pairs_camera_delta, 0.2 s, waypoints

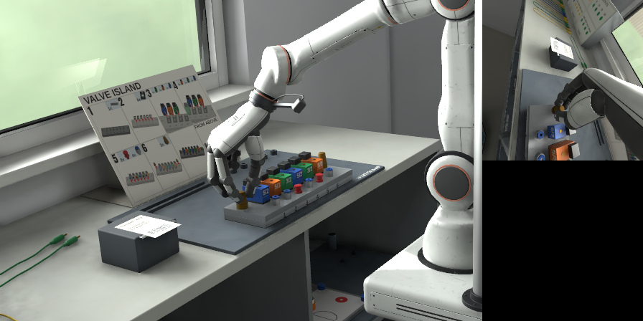R 0 69 1763, 11 91 40, -94 23 -26, 9, tips 21 48 176, 34 77 178, 9 80 178, -14 57 93, -30 56 83. Base. Camera 656, -8 -95 -29

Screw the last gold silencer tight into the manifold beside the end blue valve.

position x=+0 y=+0 z=+0 rotation rx=+0.1 ry=+0.2 rz=+0.1 grip=-9 thumb thumb_x=+3 thumb_y=+23 thumb_z=-8 index index_x=-3 index_y=-11 index_z=-5 middle middle_x=-1 middle_y=-11 middle_z=-5 ring ring_x=+0 ring_y=+0 ring_z=-4 little little_x=+1 little_y=+1 little_z=-4 | base forward=+0 left=+0 turn_left=+0.0
